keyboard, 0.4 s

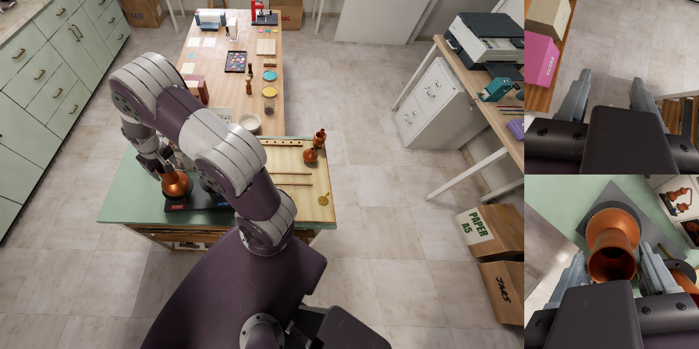R -342 654 402, -10 99 7, 57 0 82, 68. L -562 633 -157, -70 71 0, -1 -1 100, 52. Base. Head -55 60. Camera 877, 0 86 50, 100 0 0

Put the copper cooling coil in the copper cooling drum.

R> d28 r39 w12 e4
